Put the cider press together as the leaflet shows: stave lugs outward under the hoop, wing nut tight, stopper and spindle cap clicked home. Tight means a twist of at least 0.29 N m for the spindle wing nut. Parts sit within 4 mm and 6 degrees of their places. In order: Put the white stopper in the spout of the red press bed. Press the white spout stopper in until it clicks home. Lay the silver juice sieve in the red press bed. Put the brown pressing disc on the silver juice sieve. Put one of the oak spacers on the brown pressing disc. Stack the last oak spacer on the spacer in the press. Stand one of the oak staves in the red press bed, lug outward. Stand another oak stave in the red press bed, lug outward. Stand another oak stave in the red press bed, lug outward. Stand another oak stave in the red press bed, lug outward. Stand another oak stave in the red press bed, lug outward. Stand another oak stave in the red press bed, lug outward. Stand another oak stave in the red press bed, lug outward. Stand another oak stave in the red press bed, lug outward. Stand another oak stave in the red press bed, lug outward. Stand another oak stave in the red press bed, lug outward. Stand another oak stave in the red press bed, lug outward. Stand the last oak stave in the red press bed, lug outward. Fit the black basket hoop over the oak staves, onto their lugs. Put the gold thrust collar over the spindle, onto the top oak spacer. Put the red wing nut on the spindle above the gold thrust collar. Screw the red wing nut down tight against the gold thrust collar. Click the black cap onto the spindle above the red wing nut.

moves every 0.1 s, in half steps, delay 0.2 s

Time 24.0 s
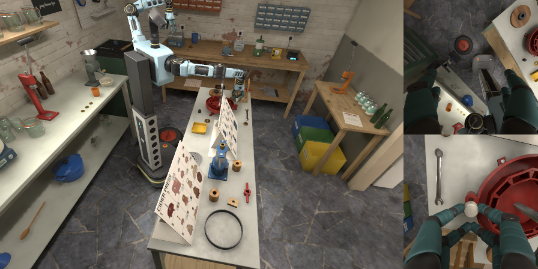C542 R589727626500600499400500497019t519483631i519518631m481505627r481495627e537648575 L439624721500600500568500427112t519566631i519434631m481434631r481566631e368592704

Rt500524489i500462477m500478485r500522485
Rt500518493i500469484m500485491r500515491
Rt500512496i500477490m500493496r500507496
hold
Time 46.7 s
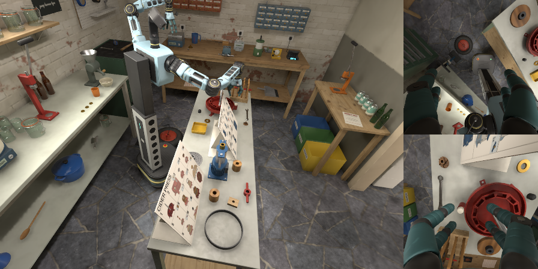C542 R577703607502600501400502498055t519464631i519535631m481536631r481464631e528662548 L439624721500600500568500427112t519566631i519434631m481434631r481566631e368592704

R463440461505454505500
R475468483507450506500
R484484498507448504500
R487492503507446504500
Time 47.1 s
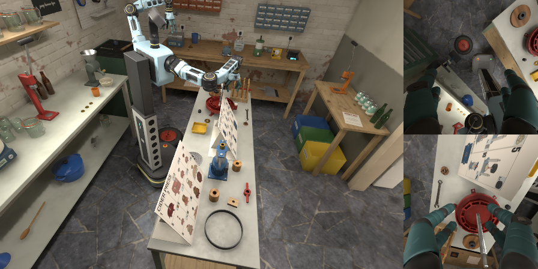C542 R568686595500600503403501475054t519465631i519535631m481535631r481465631e520644534 L439624721500600500568500427112t519566631i519434631m481434631r481566631e368592704

R484494504507442504500
R479494501507436506500
R475494500507430506500
R474492495506426508500
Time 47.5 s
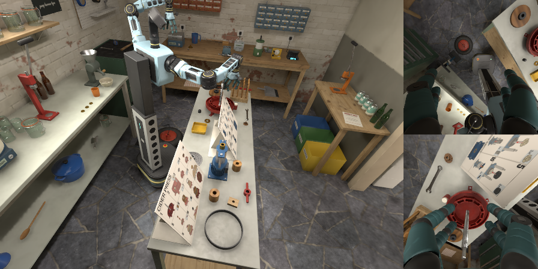C542 R565685596496600507417500444054t519465631i519535631m481535631r481465631e519642533 L439624721500600500568500427112t519566631i519434631m481434631r481566631e368592704

R473492493506424508500
R473492487506418510500
R470492480503412511500
R470490473503408513500
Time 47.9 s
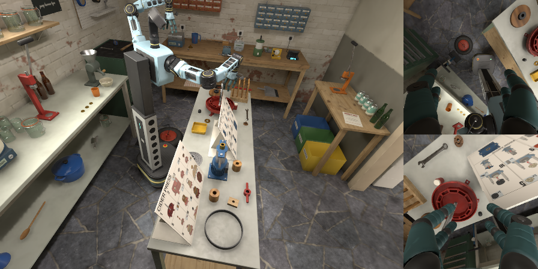C542 R562684595489599507446500416054t519465631i519535631m481535631r481465631e519642533 L439624721500600500568500427112t519566631i519434631m481434631r481566631e368592704

R471488468501404513500
R478488459498402514500
R484488452496398514500
R493488448494400513500e501498504
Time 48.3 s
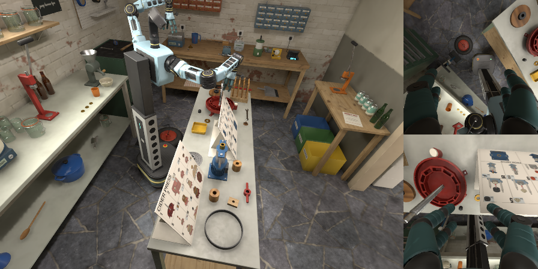C542 R557683591480598500499500400054t519465631i519535631m481535631r481465631e519641533 L439624721500600500568500427112t519566631i519434631m481434631r481566631e368592704

R499488448493404513500e498484501
R508488446491404510500e492460498
R517486444489400510500e485428500
R520486449490408508500e479412503
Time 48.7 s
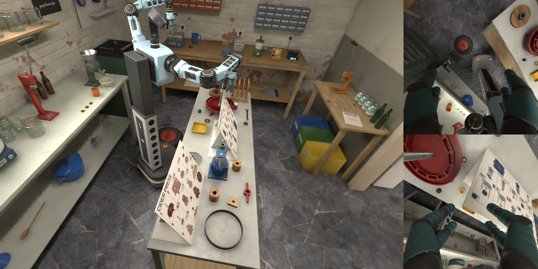C542 R556680580477596482562500422054t519465631i519535631m481535631r481465631e518638533 L439624721500600500568500427112t519566631i519434631m481434631r481566631e368591704

R517486459490424506500e477412508
R509490473493452502500e481438508
R504494486498476501500e488466505
Re496488501
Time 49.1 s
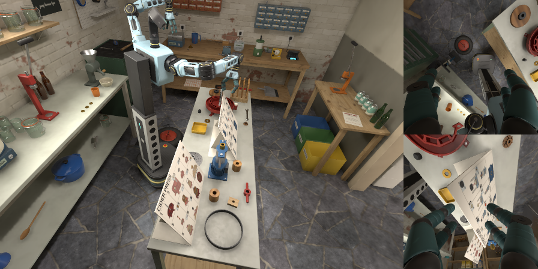C542 R559679572486594468592500460054t519465631i519535631m481535631r481465631e515626533 L439624721500600500568500427112t519566631i519434631m481434631r481566631e368591704

hold
hold
hold
B495499497
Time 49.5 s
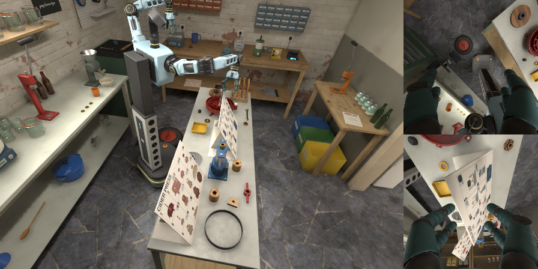C542 R560678570489593465595500470054t519465631i519535631m481535631r481465631e514622534 L439624721500600500568500427112t519566631i519434631m481434631r481566631e368591704

B482497491
B467495483
R489496487500500498500 B455493476
B450492473
